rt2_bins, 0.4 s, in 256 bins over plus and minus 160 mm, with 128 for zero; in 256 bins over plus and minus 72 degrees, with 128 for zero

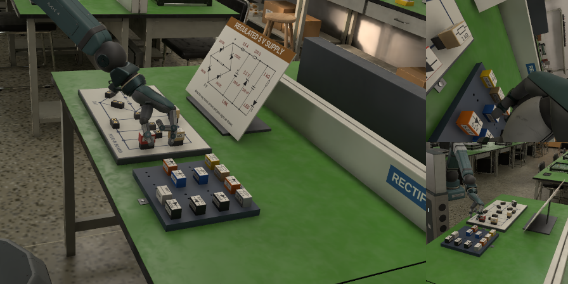R -148 -644 76, -49 -17 -86, 28 -96 3, 19, tips 15 23 124, 15 71 126, 7 44 74. Base. Camera -1330 -781 664, 90 1 -44, 6 -99 10

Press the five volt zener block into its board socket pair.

0 125 127 128 130 132 132 204 128 128 128 128 128 128 128 128 128 128 128 128
